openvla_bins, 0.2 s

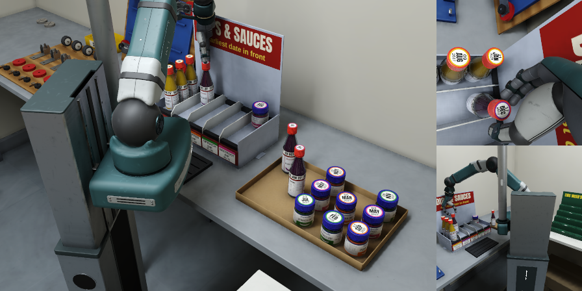R -44 -296 1627, 8 98 19, 2 -19 98, 38, tips 15 21 124, 24 73 125, 7 73 125. Base. Camera 963, -3 -81 -58

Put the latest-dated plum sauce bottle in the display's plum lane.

129 138 135 128 128 128 102 128 128 128 128 128 128 128 128 128 128 128 128
